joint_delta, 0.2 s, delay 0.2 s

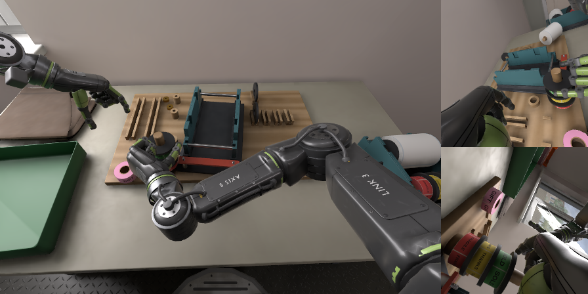R joints 70 -1 -105 111 -16 -86 13, 429 155 137, 97 -14 -20, 14 99 1, 56, tips 15 -1 124, 15 96 125, 6 44 66, -10 41 58, -22 40 52. L joints 78 63 -73 82 119 -70 -38, 505 291 162, -14 -19 -97, -56 82 -8, 54, tips 15 2 125, 15 -90 126, 6 -43 74, -10 -40 66, -21 -39 59. Torso joints 343. Base. Head 0 52. Camera 98 3 545, 62 0 -78, 0 -100 0

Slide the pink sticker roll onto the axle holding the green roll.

R517613596638601485500501t500498500i500499500m500500508r500499506l501499505 L444493457515557429417499t500498499i499500500m500500501r499500500l500500501 B500500500
